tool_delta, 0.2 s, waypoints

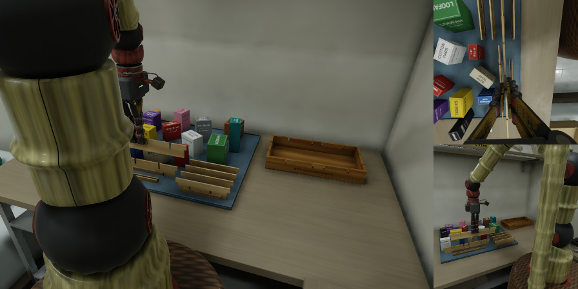R -217 375 714, 0 100 0, -30 0 -95, 3. Base. Camera 515, 1 49 87, 100 -1 0

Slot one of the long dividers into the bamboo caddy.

R656411458500501500497 B500500500
